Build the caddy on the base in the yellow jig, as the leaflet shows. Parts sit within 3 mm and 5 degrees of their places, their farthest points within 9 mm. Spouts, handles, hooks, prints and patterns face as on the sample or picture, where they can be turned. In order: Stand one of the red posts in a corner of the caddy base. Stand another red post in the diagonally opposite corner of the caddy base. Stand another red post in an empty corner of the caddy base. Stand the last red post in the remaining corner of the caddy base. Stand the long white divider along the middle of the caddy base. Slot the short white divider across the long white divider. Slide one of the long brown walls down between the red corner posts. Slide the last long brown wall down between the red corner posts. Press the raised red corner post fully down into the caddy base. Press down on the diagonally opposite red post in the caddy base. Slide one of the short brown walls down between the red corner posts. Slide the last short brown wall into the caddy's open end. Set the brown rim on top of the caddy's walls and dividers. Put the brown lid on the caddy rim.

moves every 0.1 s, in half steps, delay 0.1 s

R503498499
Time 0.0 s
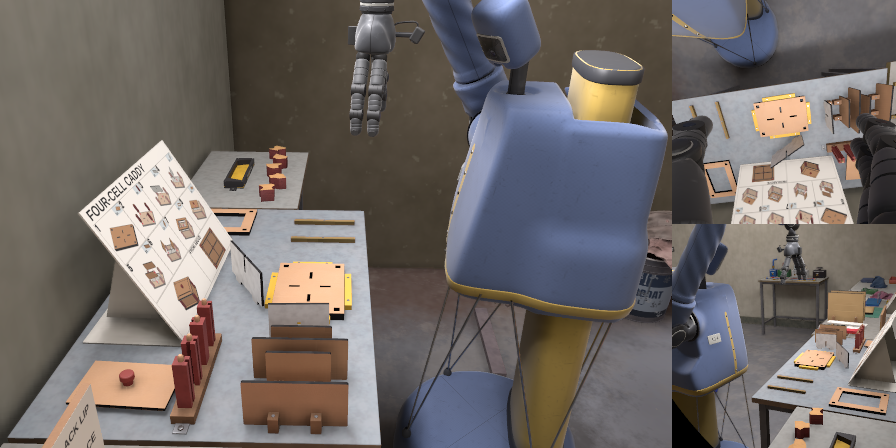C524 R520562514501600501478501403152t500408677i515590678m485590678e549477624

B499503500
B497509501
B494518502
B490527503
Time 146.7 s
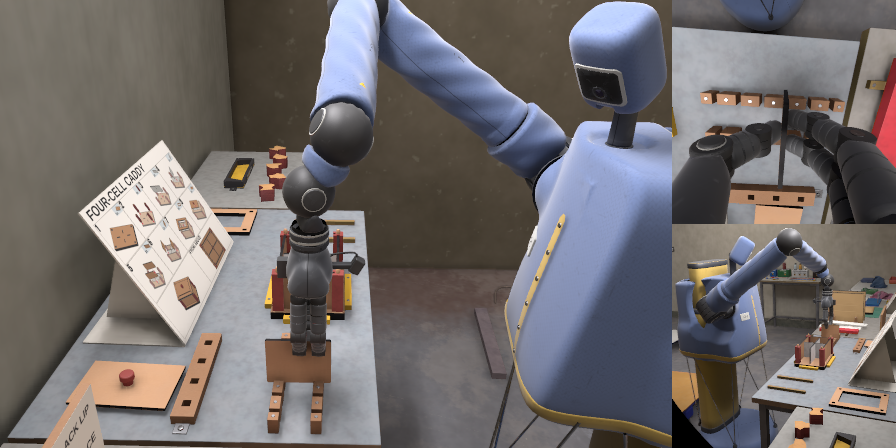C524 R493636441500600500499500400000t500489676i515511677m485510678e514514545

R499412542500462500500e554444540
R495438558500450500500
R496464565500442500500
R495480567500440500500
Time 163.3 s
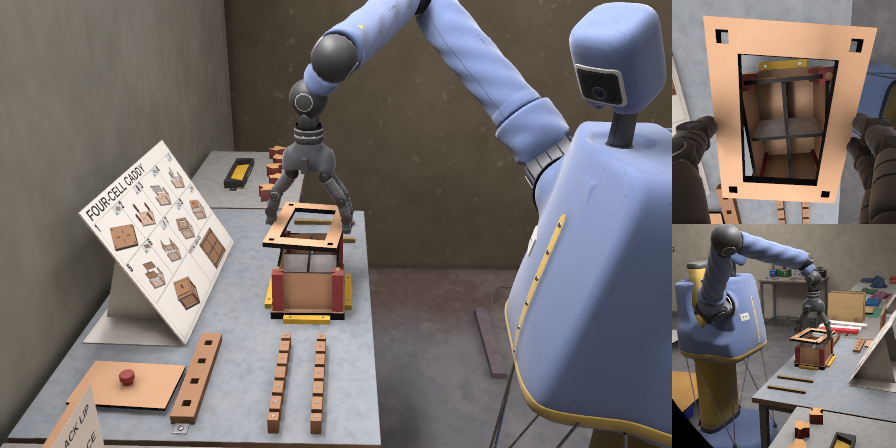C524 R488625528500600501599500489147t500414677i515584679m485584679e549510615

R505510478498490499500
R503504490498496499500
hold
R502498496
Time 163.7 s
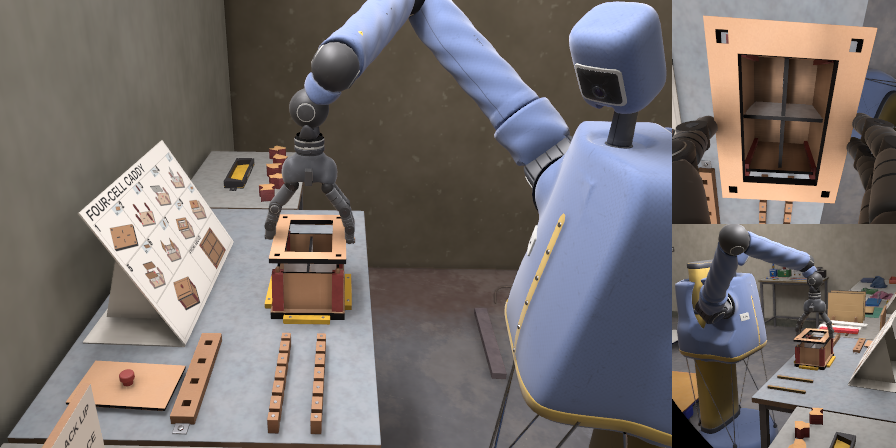C524 R489627522500600500600500500147t500414677i515584679m485584679e546510612

hold
hold
R501506498
R503516499499502502500
R503518499
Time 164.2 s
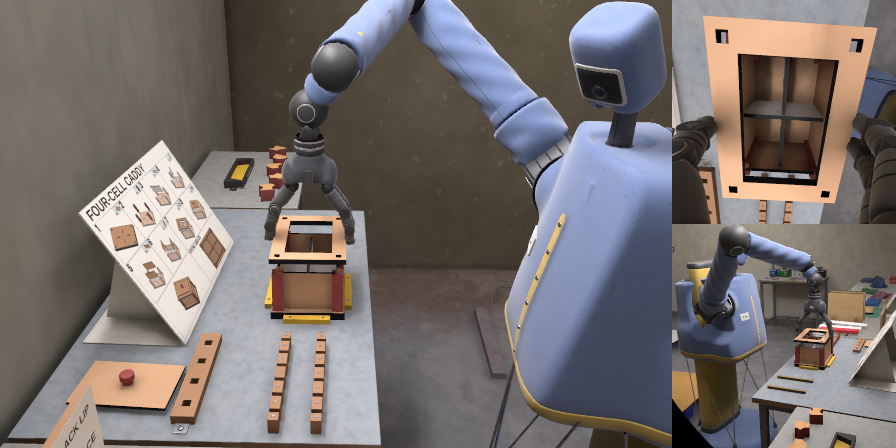C524 R489628521500600500600500500147t500414677i515584679m485584679e545511612

R501514498499500502500
R502512496
R502514496
R502512496
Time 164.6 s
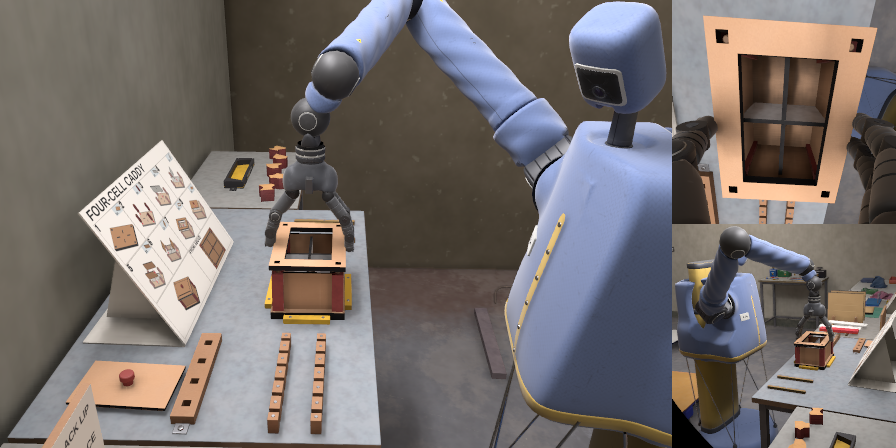C524 R489632521499600499600501499147t500414677i515584679m485584679e544513613

R502510496
R501504498
hold
hold
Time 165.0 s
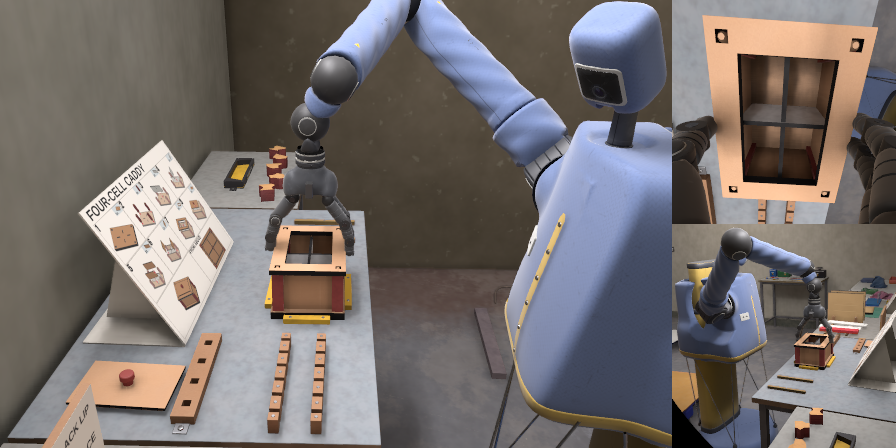C524 R489634521499600499600501499147t500414677i515584679m485584679e542514613

Rt500516504i500488503m500488503
R501500498t500499500i500500501m500500501
R501498498t500498500i500501500m500501500
Rt500497500i500502500m500502500
Rt500497500i500503500m500503500
hold
Rt500498500
R502482496i500501500m500501500
R500462496t500502500i500498500m500498500e515482496
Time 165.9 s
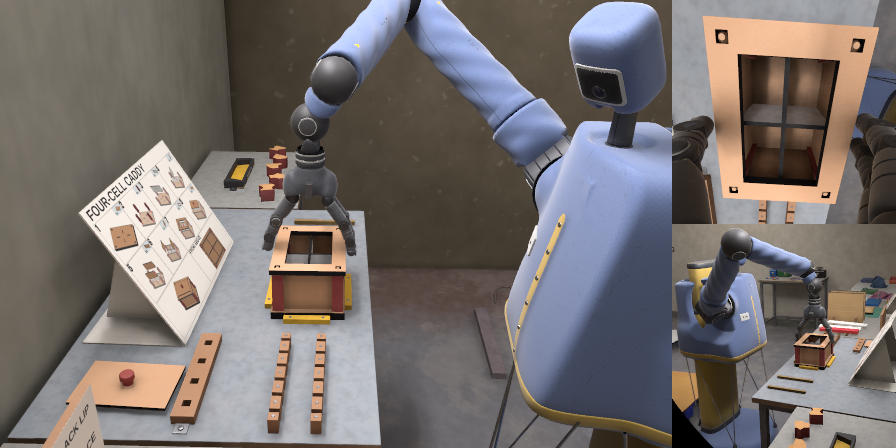C524 R489634521499600499600501499152t500409677i515589678m485589678e542514613

R487440482t500511500i500489500m500490500e514470480
R470426462t500511500i500488500m500489500e503466459
R449444441t500510499i500489499m500490499e476476436
R434478426501502498500t500508499i500490499m500490499e449492423
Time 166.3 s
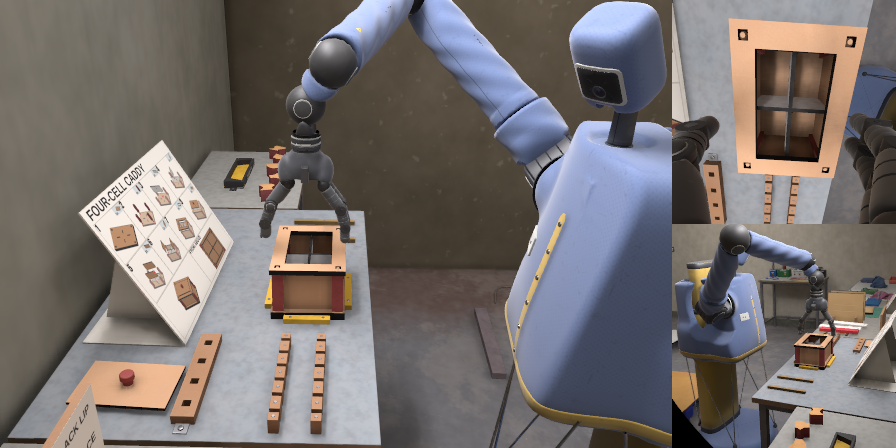C524 R485623518499600499600501499140t500418677i515580679m485581679e545508609

R424504419t500507500i500489500m500489500e435506416
R423512417502502501500t500506500i500488500m500488500
R427514418501502503500t500506500i500487500m500488500
R428514417t500507500i500488500m500489500
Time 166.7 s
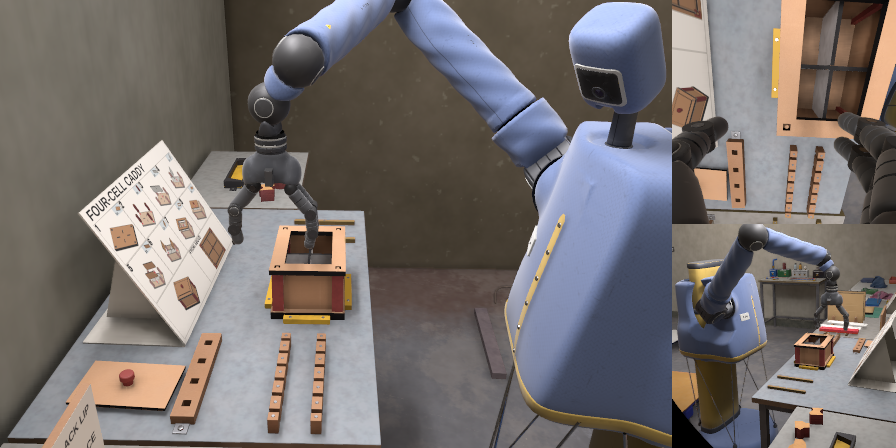C524 R470622501501600500600499498119t500427677i515568678m485568678e533507590

R425514417499502502500t500508500i500488500m500488500e445522409
R423516417t500508500i500488500m500488500e449522405
R425516417501502503500t500509500i500488500m500488500e451526406
R425516417t500509500i500488500m500488500e453530402
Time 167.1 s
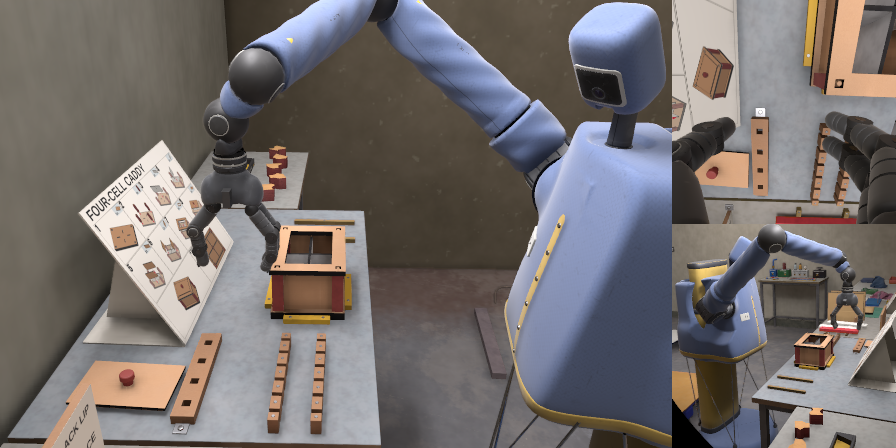C524 R454625484501600500600499497096t500435677i515553678m485554678e521511569

R425516417t500510500i500488500m500488500e457534400
R425516417499502502500t500509500i500488500m500488500e462536398
R425514417t500509500i500488500m500488500
R425514417501502503500t500511500i500488500m500488500
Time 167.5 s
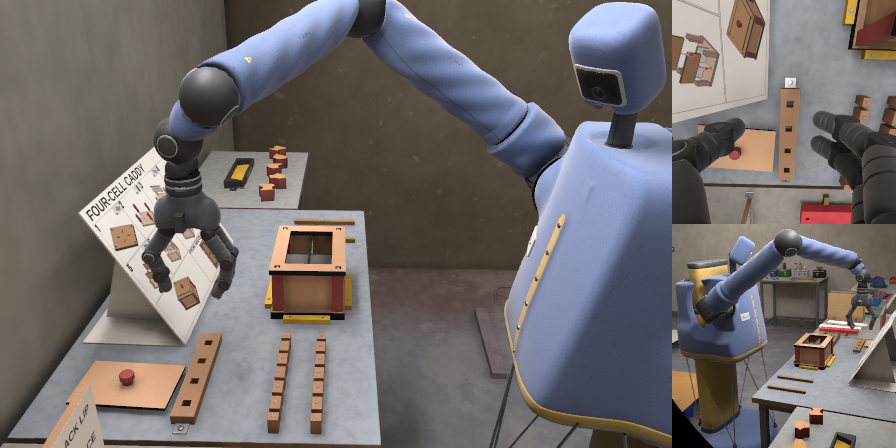C524 R438629466501600500600499496071t500446677i515539678m485541678e512517547

R424520419t500512500i500495500m500495500
R427524418500502504500t500512500i500495500m500495500
R437546430t500512500m500496500
R449568445i500499500m500499500
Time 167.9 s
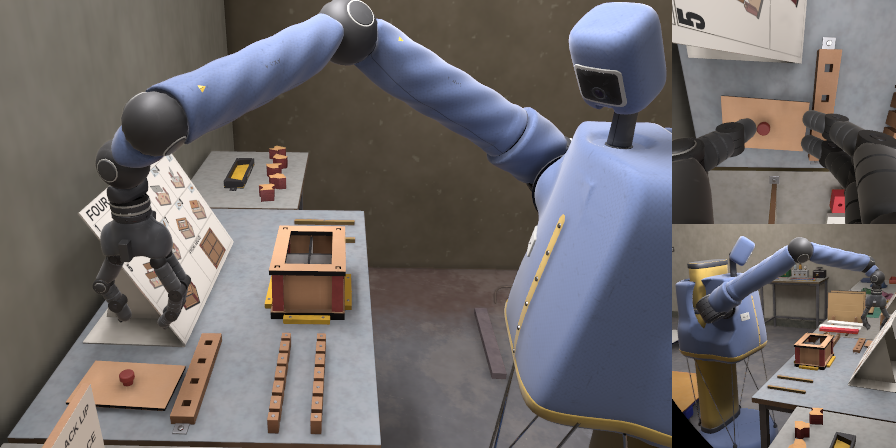C524 R422633449501600500600499494048t500459677i515530678m485531678e507527522

R467570468499502502500t500505499i500495499m500494499
R487554487t500502500i500499500m500499500
R498530499t500505499i500497499m500497499
Rt500512497i500493498m500493498
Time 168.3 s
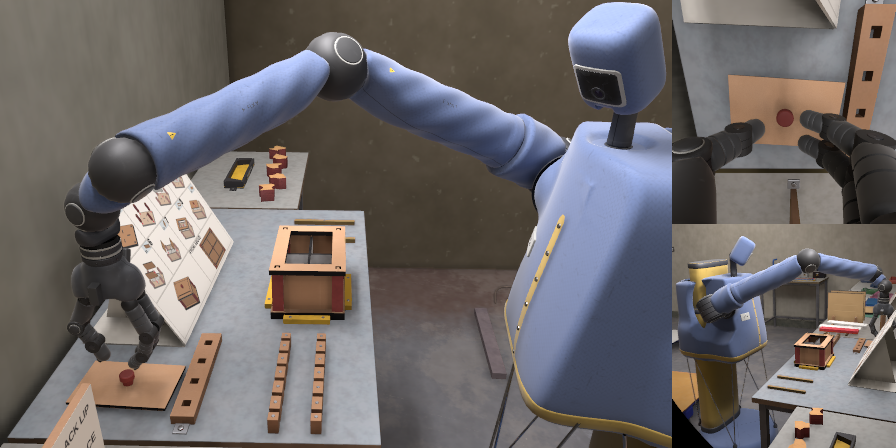C524 R414647441501600500600499493036t500467676i515526678m485527678e502540510

Rt500501500i500501500m500501500
R503498499t500500501i500503501
Rt500496502
hold
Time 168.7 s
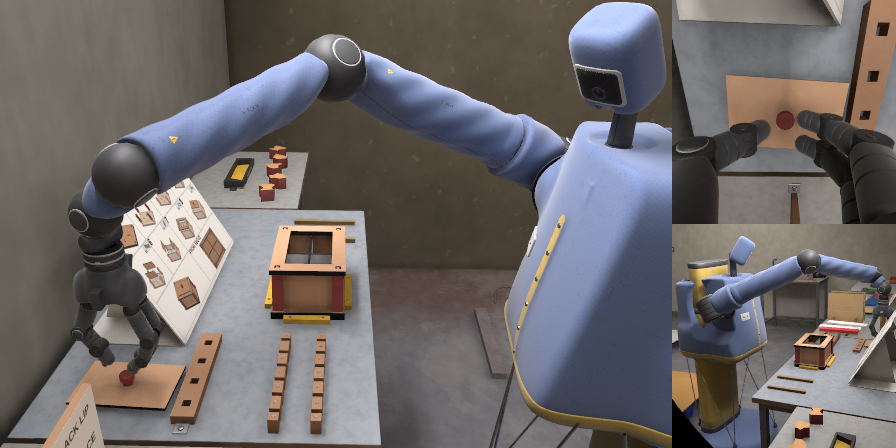C524 R414648441500600500600500493030t500472676i515525677m485525677e502540511

R502498501
R503498504
hold
hold
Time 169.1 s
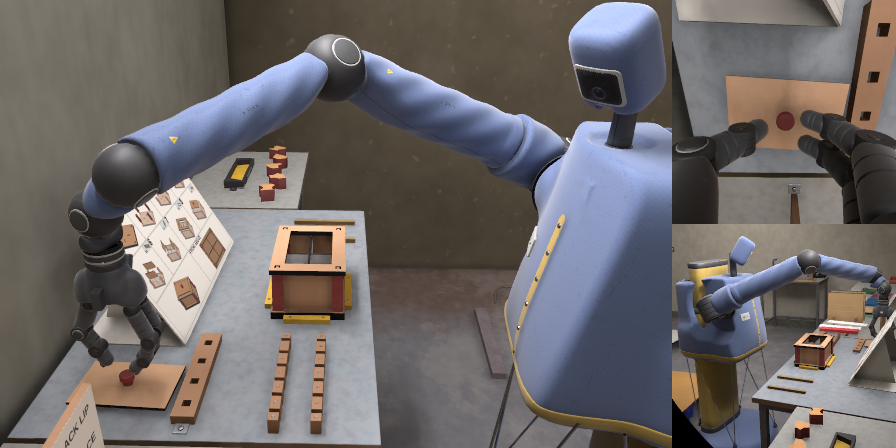C524 R414648441500600500600500493033t500471677i515527678m485527678e502540512

hold
R503508499
R502518496
R502526496
R501526498
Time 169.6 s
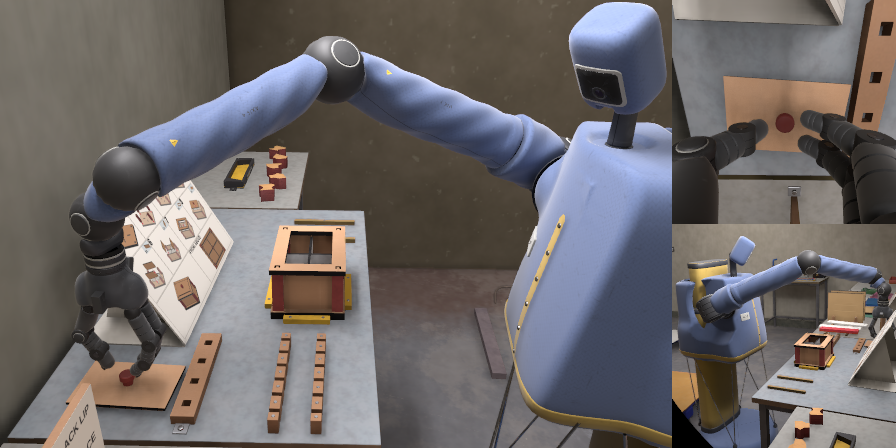C524 R414650441500600500600500493034t500471677i515527678m485527678e501541512

R502522501
R502518501
R503510499
hold
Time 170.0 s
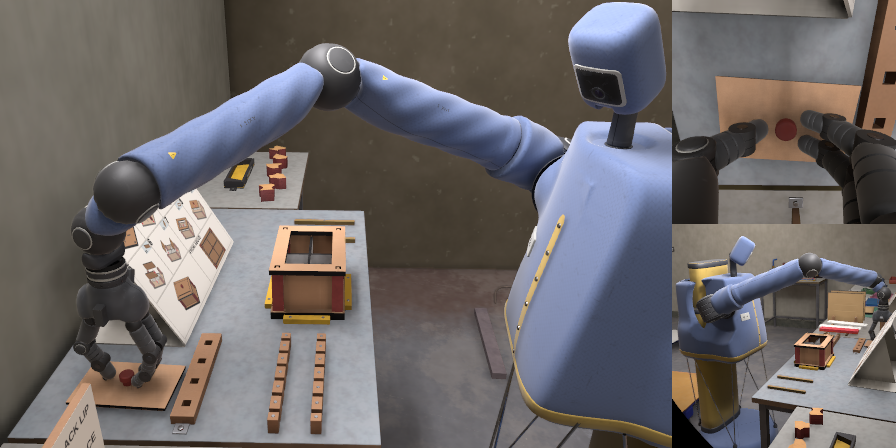C524 R414655441500600500600500493034t500471677i515527678m485527678e500544512

hold
Rt500505500i500496500m500497500
R502498501t500511500i500489500m500489500
Rt500507498i500495499m500496499
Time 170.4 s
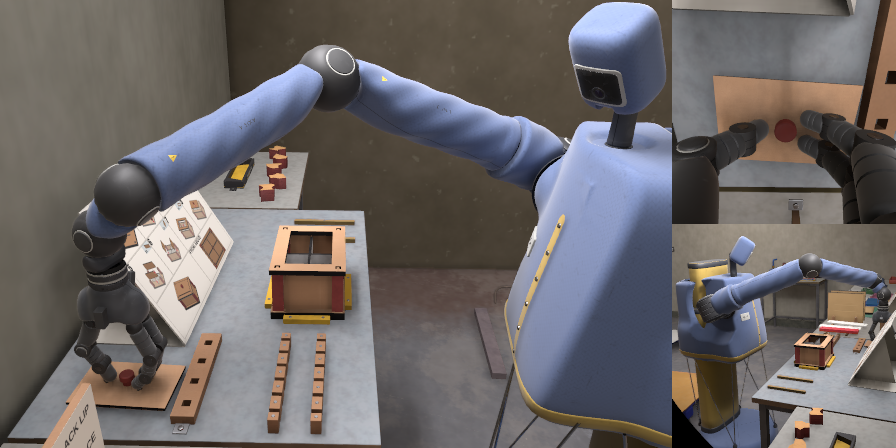C524 R414656441500600500600500493030t500473677i515526678m485526678e499545512

Rt500503500i500498500m500498500
Rt500501500i500499500m500499500
Rt500511497i500492498m500492498
Rt500521492i500484495m500484495
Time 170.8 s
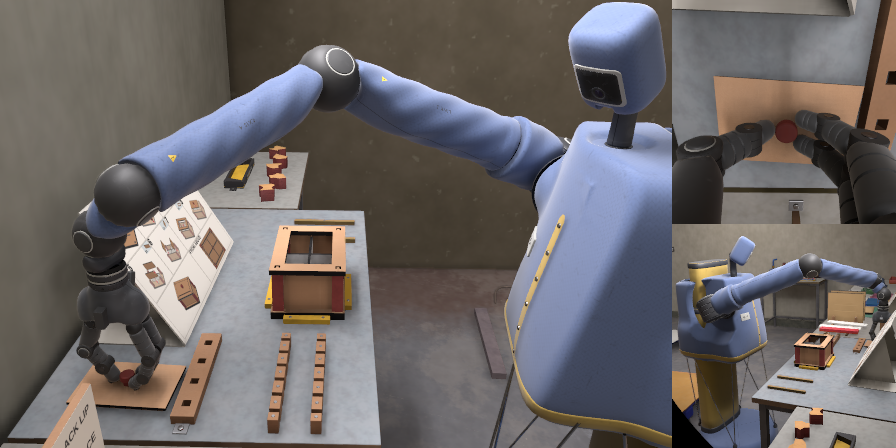C524 R414656441500600500600500493019t500479677i515521678m485521678e499545512

Rt500499500i500497500m500497500
Rt500504498i500497499m500497499
Rt500511495i500492497m500492497
Rt500516493i500489496m500490496
Rt500515494i500490496
R500498500t500515494i500489496m500489496
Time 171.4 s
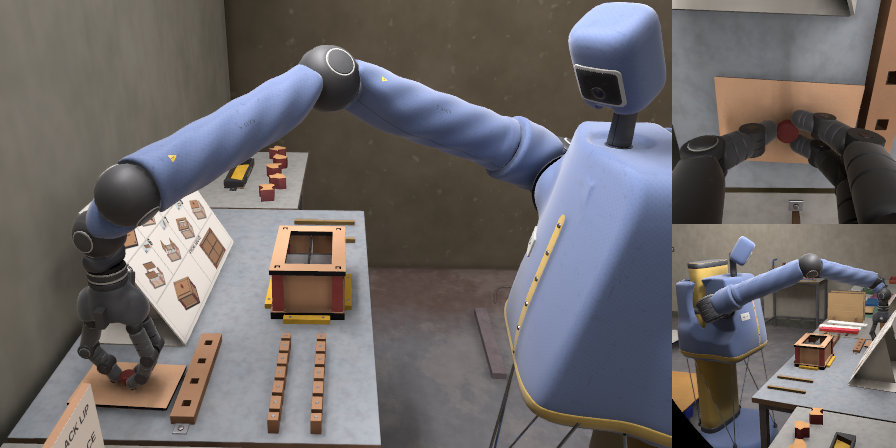C524 R414656441500600500600500493012t500483675i515517677m485518677e499545512

hold
Rt500514494
Ri500490496
hold
R503494499
R501480498t500513495m500490497
R500462500
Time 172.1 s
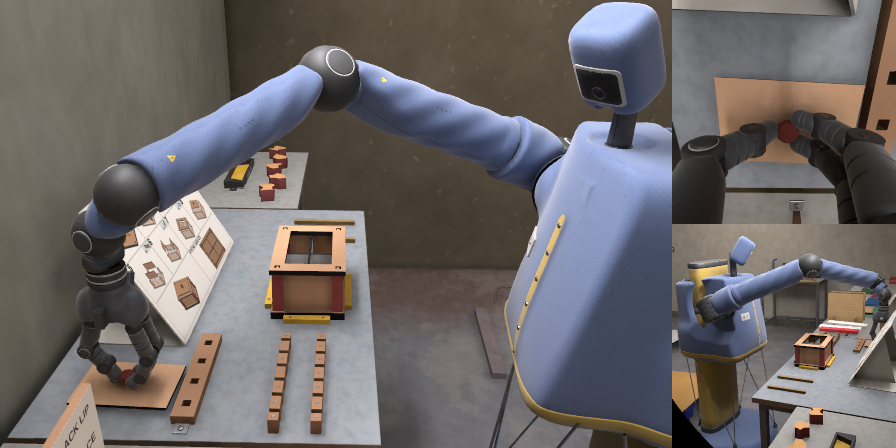C524 R414656441500600500600500493011t500483675i515517677m485518677e499545512

R504434500502502501500
R513414500500504500500e523456489
R541416503500512500500t500512495i500491497
R572434509500520500500m500491496
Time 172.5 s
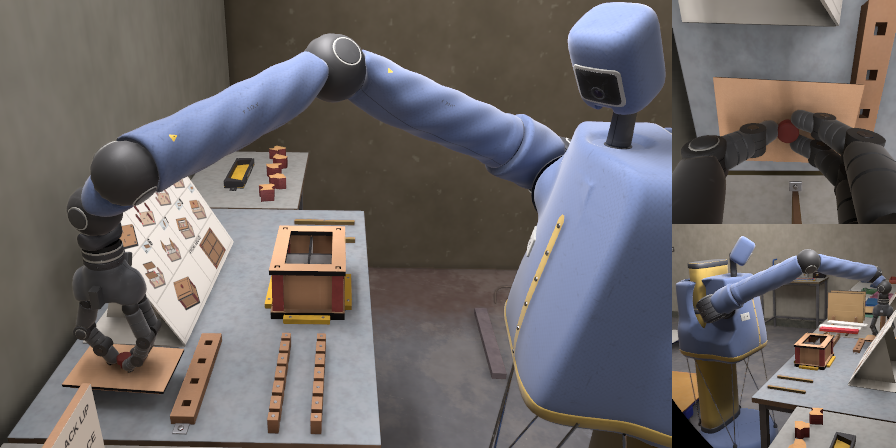C524 R414644441500600500600500492011t500483675i515517677m485518677e503538511

R591450510500524500500t500511496m500491497
R598458509498526499500
R600462510499528497500
R599462516499530497500i500492497e515468564
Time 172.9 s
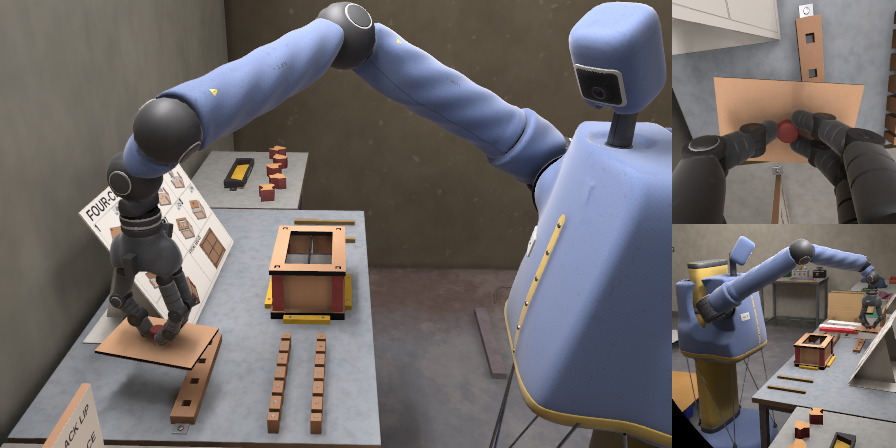C524 R432633442499600500597501475012t500483676i515517677m485518677e507527526

R598466527501532498500t500510496m500492497e529452562
R596468542499536497500e529456571
R587472555499538497500t500509496i500493497e520476584
R578478568500540496500e518486592
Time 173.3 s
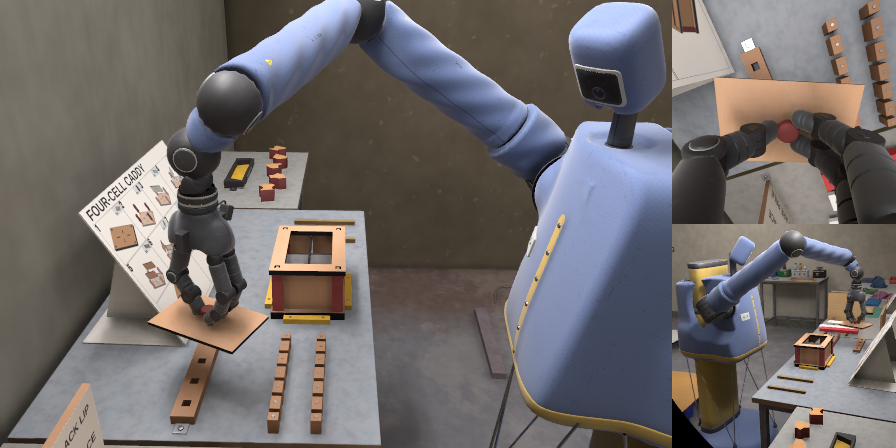C524 R452626448498600500588502453012t500483676i515517677m485518677e512517542

R568484579500542496500e532474588
R561486587499542497500e535474590
R555486591499540497500e528490595
R546492595500540496500e522504598
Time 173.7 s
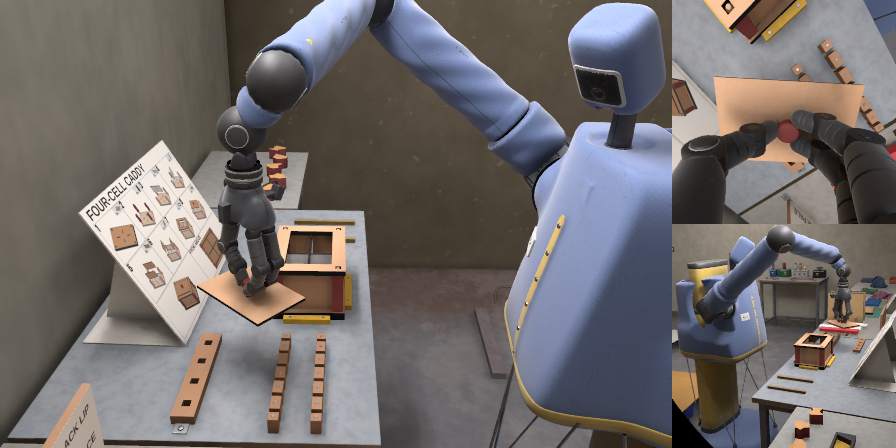C524 R467622465498600500571501429012t500483676i515517677m485518677e519511562

R538494598502540496500t500510496i500492497m500491497e525508598
R538494598501540498500e533504595
R538494598501540498500e552484584
R538494598501540498500e558482581
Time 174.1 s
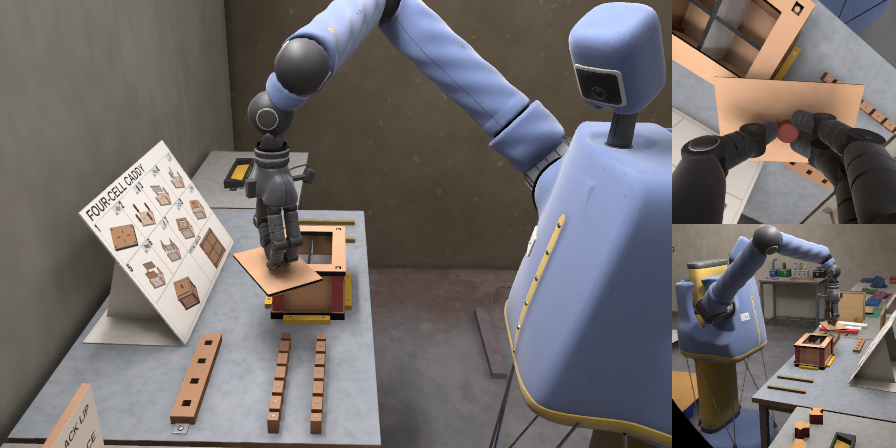C524 R475621486499600500547500412012t500483676i515517677m485518677e526512583

R538494598501540498500e552498587
R537494595501540498500e546512591
R536498597501540498500e545516588
R534500589501536498500e544518581
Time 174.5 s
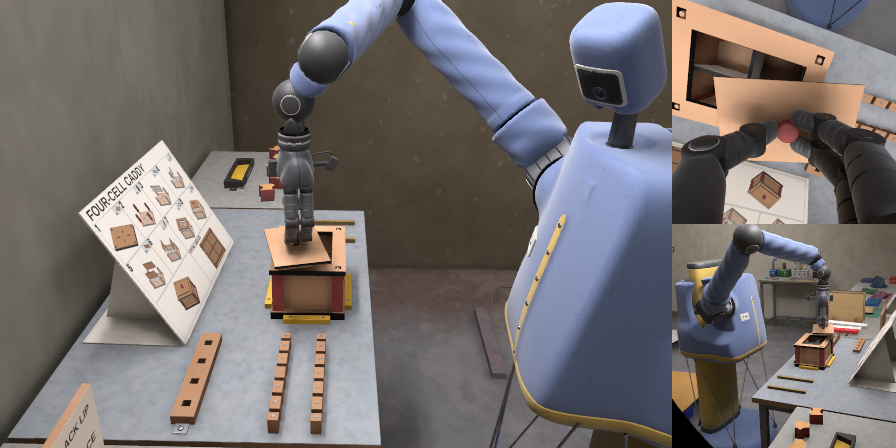C524 R483620507499600500519500402012t500483676i515517677m485518677e538510602

R527508563501526498500e529518557
R517514533501514498500
R505512512503506499500
R501504503
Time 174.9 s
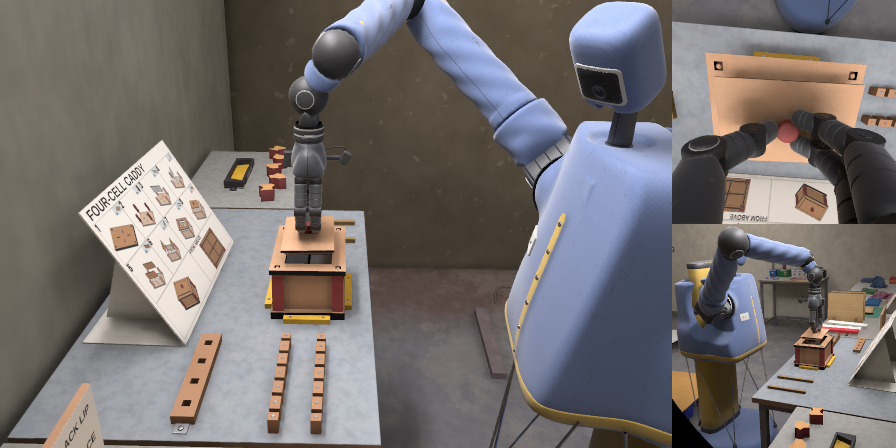C524 R488622522500600499499499400012t500483676i515517677m485518677e545513615

hold
R503496499
hold
hold
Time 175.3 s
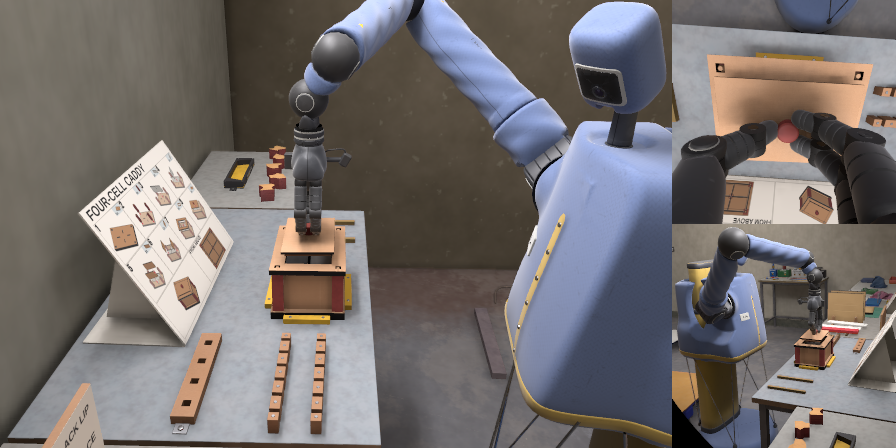C524 R488623523500600500499500400012t500483676i515517677m485518677e545514615

hold
hold
R502496496
R501496494
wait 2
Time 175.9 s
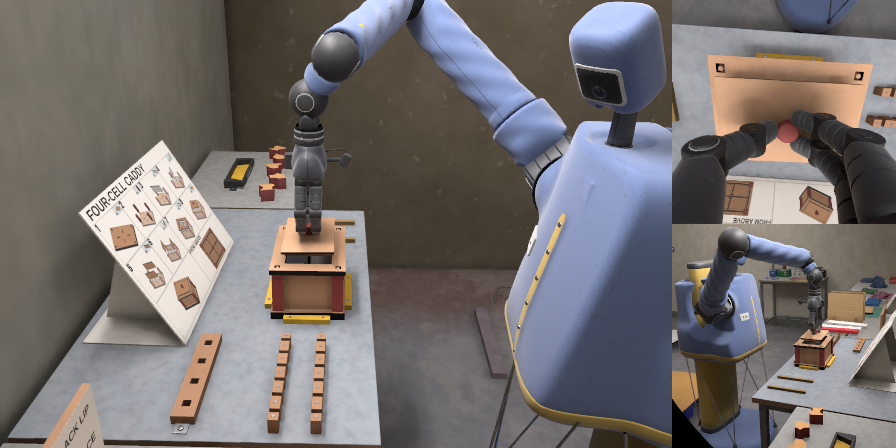C524 R488623522500600500499500400012t500483676i515517677m485518677e544513615

hold
R504504500499502502500
R506512501498502504500
R506516501498500504500
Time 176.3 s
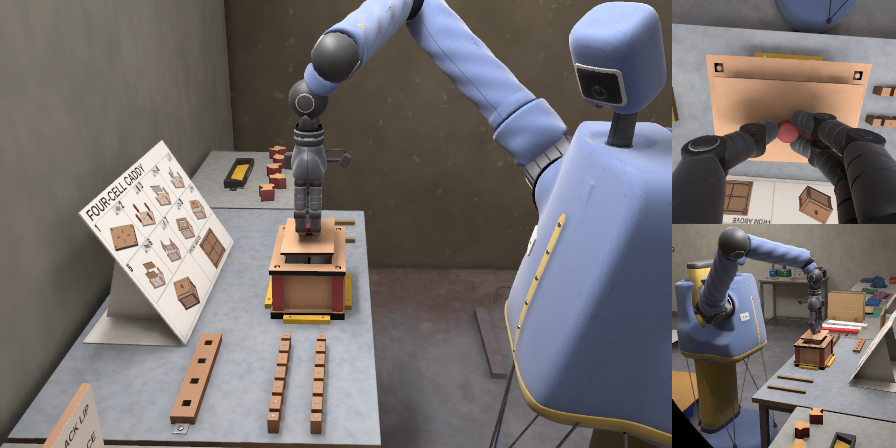C524 R488623522499600500498500400012t500483676i515517677m485518677e544514615

R504514497
R502512496
R502510496
R501510498
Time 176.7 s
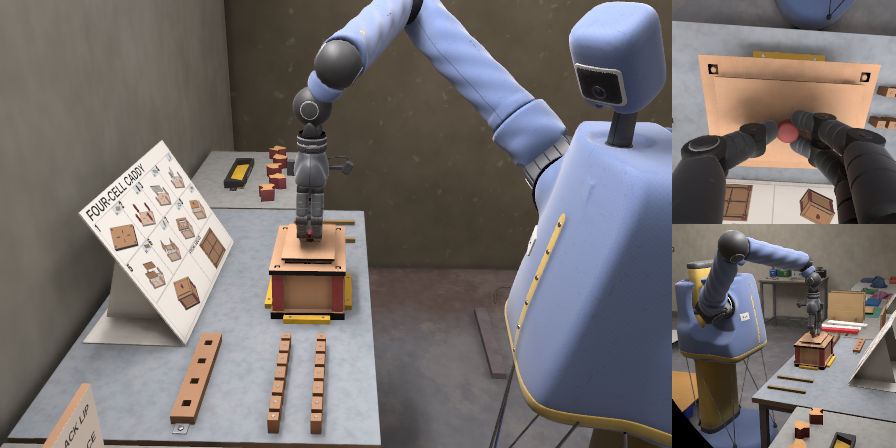C524 R489627522498600499498499400012t500483676i515517677m485518677e544516617

R501510498
hold
hold
hold
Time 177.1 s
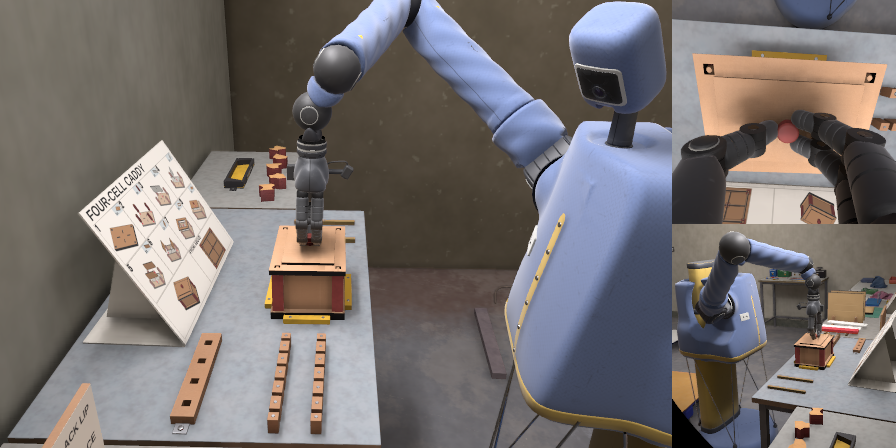C524 R489629522498600499498499400012t500483676i515517677m485518677e543517617

Rt500508497i500494498m500493497
Rt500503499i500498499m500497499
R503498499t500499500i500501500m500501500
Rt500498500i500502500m500502500
R501496498t500497500i500503500m500503500
R502494496t500496500i500504500m500504500
R502484496t500491500i500509500m500508500
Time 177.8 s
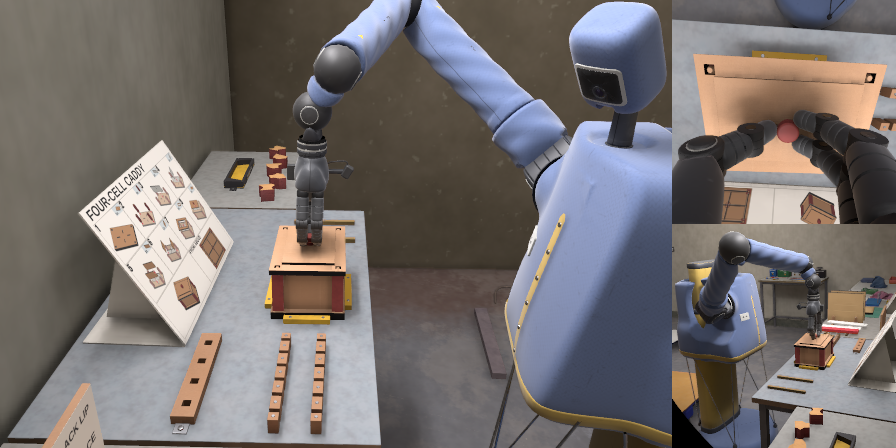C524 R489629523498600499498499400017t500480676i515520677m485521677e543518617

R501470498t500492501i500507501m500506501e513486500
R501446498e526474497
R504428497e542452488
R504416497t500499500e553436480
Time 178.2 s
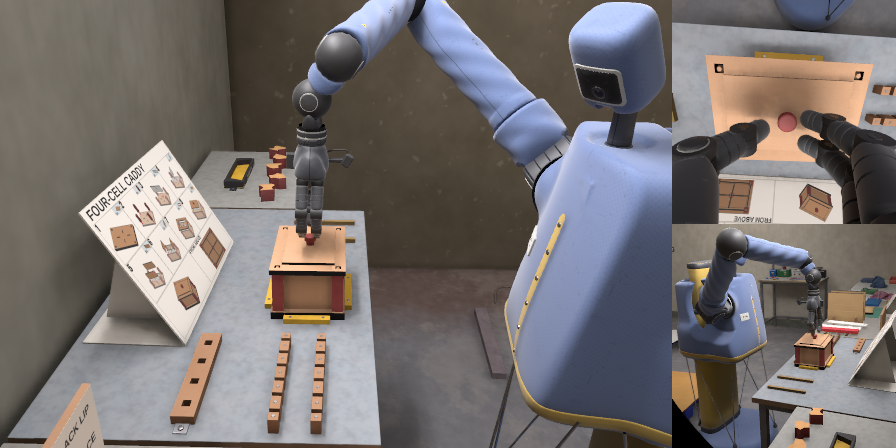C524 R489621523498600499498499400032t500472677i515527678m485527678e546514617

R502418496t500499500e547446481
R502438496e528470489
R501462498e515488496
R498480499
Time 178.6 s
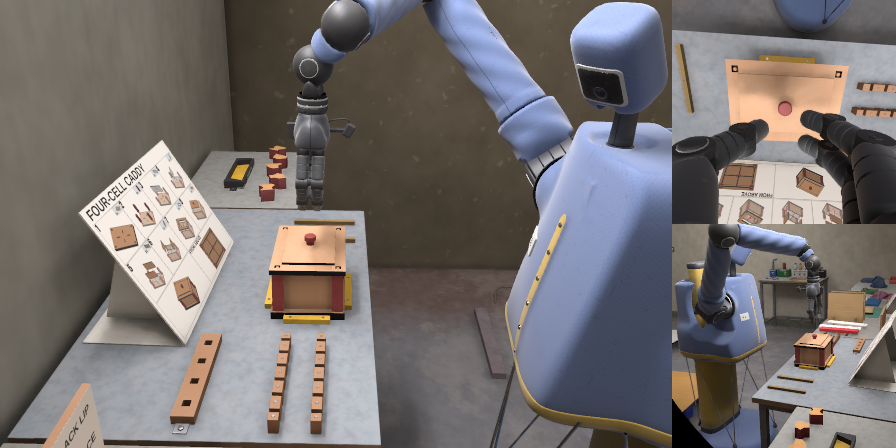C524 R489606522498600499498499400033t500471677i515527678m485527678e555503613

hold
hold
hold
hold
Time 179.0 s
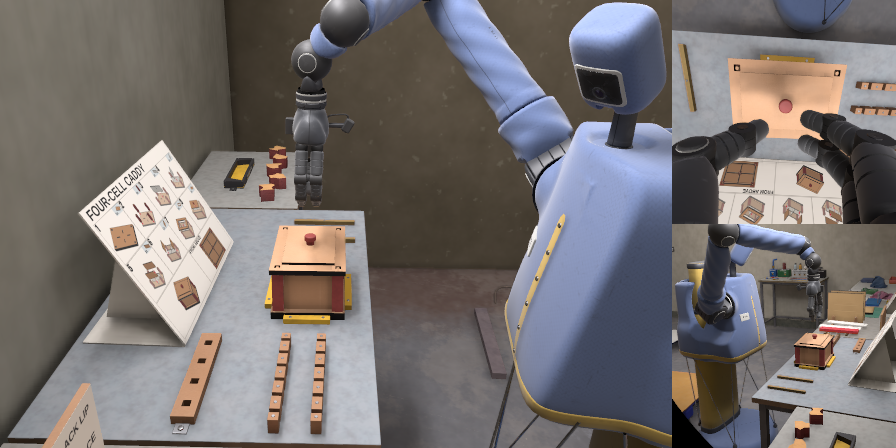C524 R489605522498600499498499400033t500471677i515527678m485527678e556502612

hold
hold
hold
hold
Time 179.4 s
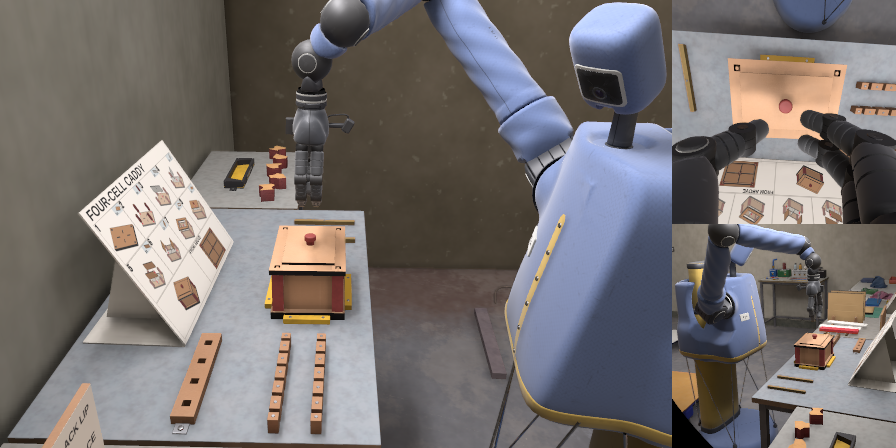C524 R489605523498600499498499400033t500471677i515527678m485527678e556502612

hold
hold
hold
hold
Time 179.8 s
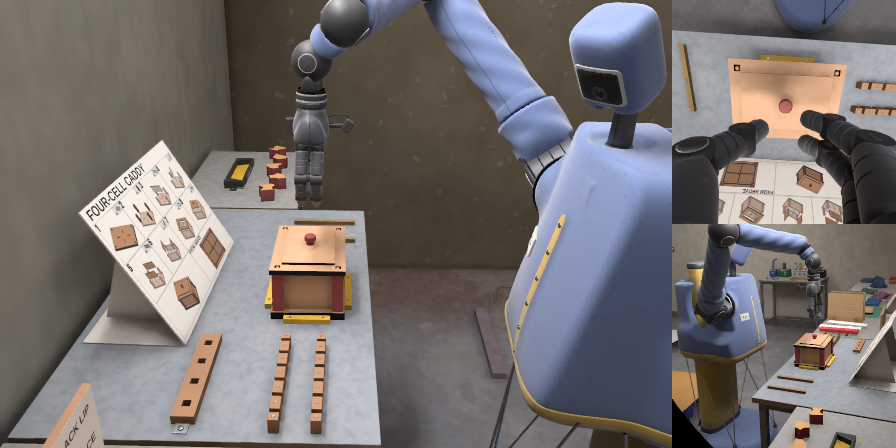C524 R489605522498600499498499400033t500471677i515527678m485527678e556502612

done
